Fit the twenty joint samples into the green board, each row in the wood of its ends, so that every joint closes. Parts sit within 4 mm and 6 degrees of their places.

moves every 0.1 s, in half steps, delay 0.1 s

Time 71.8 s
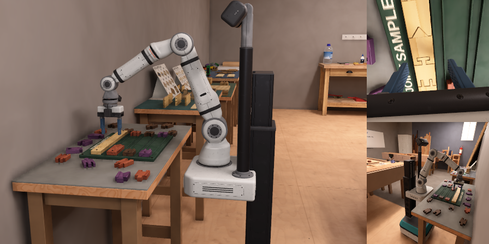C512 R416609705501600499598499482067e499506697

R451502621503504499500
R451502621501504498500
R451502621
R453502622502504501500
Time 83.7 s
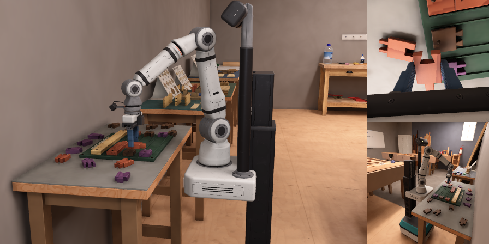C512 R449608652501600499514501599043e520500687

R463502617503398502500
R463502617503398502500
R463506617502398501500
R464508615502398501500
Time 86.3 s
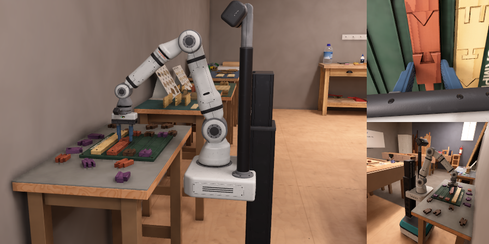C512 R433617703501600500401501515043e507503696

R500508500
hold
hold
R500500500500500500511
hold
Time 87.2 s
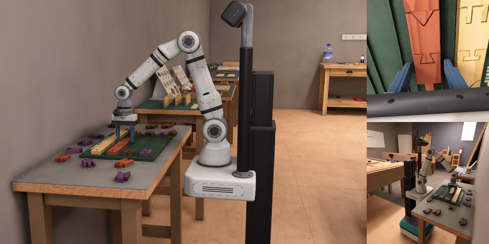C512 R433619702501600500401501516054e507503697

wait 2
R500480500
R500460496
R504456472500504500500
R510466440500510500500
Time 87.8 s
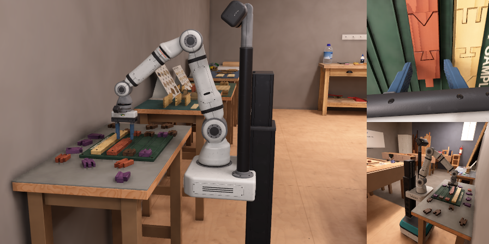C512 R433613702501600500401501516054e509502696

R515478403500518500500
R521484375500522500500
R521492359500524500500
R522498358498524499500
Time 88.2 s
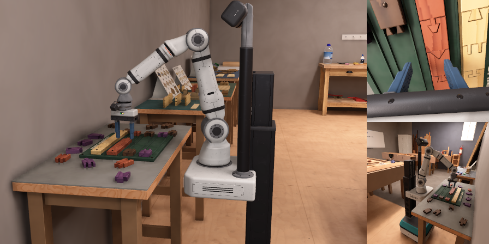C512 R436609681500600501404500528054e514501692

R522502358498524499500
R521506359498524499500
R520510373497522501500
R517514392497520501500
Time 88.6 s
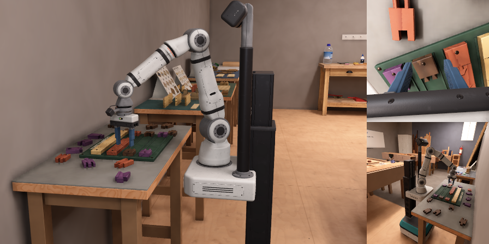C512 R441610652501600501410500544054e513502685

R510512421498514499500
R508512446498510499500
R503508473
hold
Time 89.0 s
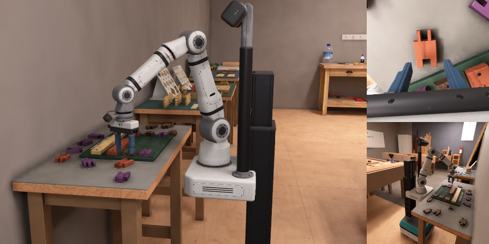C512 R443612637501600501415500552054e510503679

hold
hold
R500522500
R500544500
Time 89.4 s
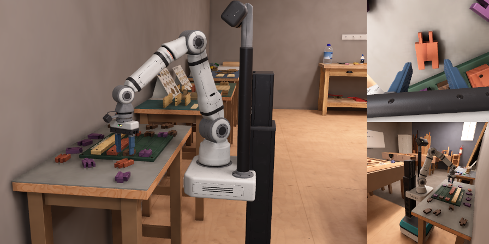C512 R443612637501600500415500553054e510504678

R500550500
R500540500500500500480
R500524500
R500510500
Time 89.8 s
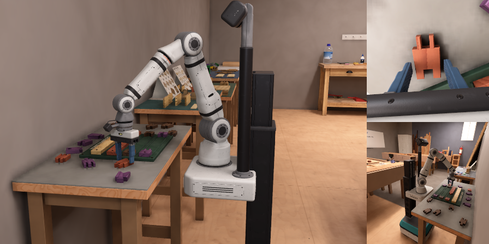C512 R443622637501600500415501553053e505505676

hold
hold
hold
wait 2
R500470500
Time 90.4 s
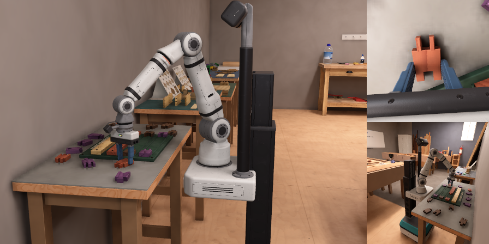C512 R443622637501600500415501553043e505506675

R501442503500504500500
R499436521500520500500
R496450543500542500500
R492466571500570500500
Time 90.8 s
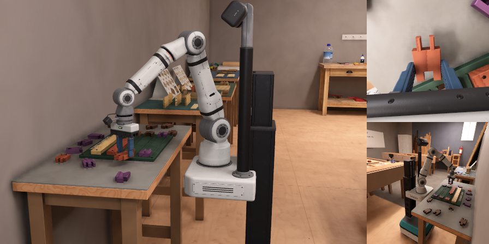C512 R443613638501600500418500557043e509504679

R492476594500590500500
R491486603500600500500
R490492605501602498500
R491498603501602498500
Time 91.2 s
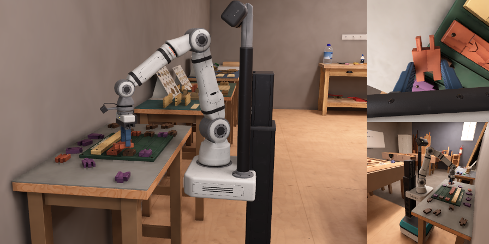C512 R441608656500600499463501593043e515501686

R490500605503602499500
R490500605502602501500
R490500605502602501500
R490502605502602501500
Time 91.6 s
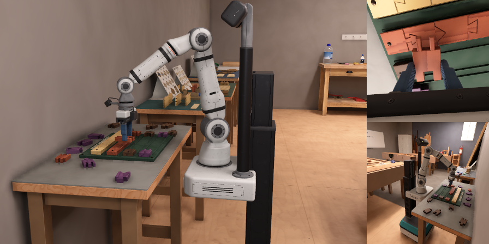C512 R439608677501600499535500594043e517501691

R490504605501602498500
R490506605501602498500
R489508602503600499500
R491512592502590501500
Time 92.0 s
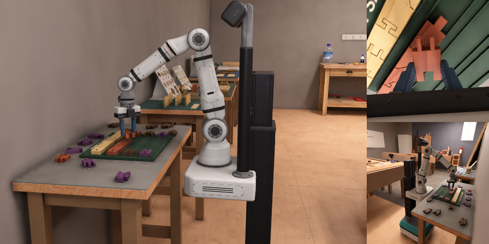C512 R437608698501600499589500546043e516501695

R492516578502576501500
R494518558502556501500
R496516540503538499500
R497510519501520498500
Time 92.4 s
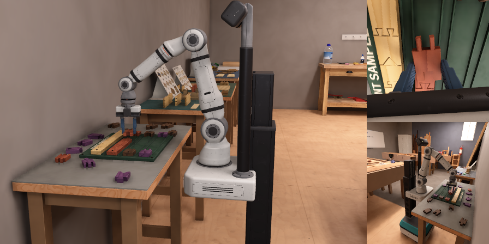C512 R436611714501600499600499493043e512502699

R498504506500508500500
hold
hold
hold
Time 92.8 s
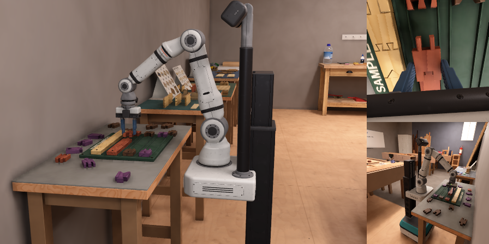C512 R436613717501600500599499483043e511502700

R500502500
R500504500
R498506499
R498508499
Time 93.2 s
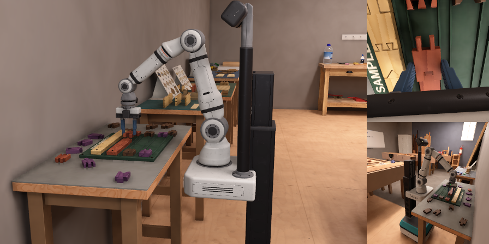C512 R435613717501600500599499484043e510502700

R500510500
R502512501
R500512500
R500510500
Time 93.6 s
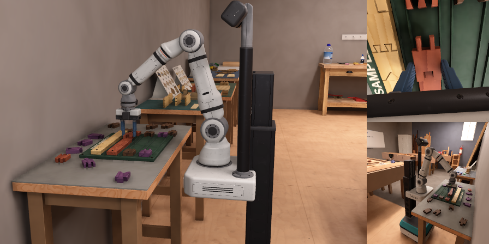C512 R435615717501600500599499484043e509503700

R500510500
R501510498
R501510498
R500508500
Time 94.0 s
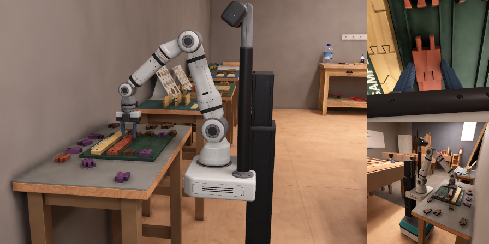C512 R435618717501600500599499484043e508503700

hold
R500502500
hold
hold
R500500500500498500511
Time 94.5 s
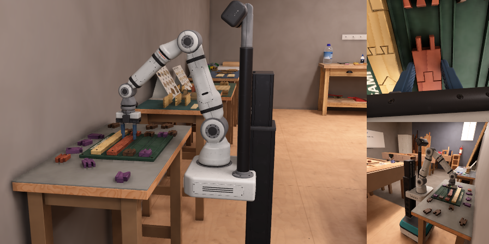C512 R435619717501600500599499484043e507503700

hold
R500500500500500500500
hold
hold
hold
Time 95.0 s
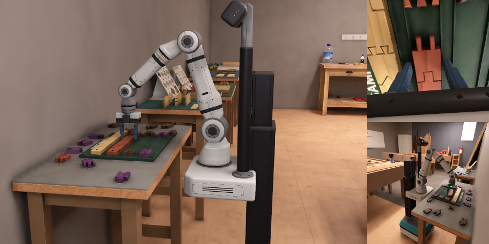C512 R435619717501600500599499484054e507503701

R500478500
R497460498
R483456482
R464468460
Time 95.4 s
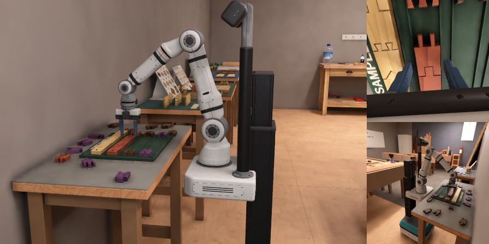C512 R435613716500600500599499484054e509503700

R437478431500498500500
R420484413500496500500
R411490402
R411496402500498500500
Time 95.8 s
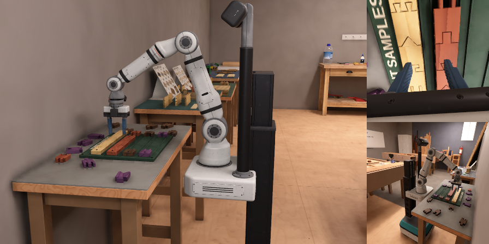C512 R421609702501600500599499486054e504504697

R411500402500496500500
R411500402
R409502401499498502500
R411502402499498502500
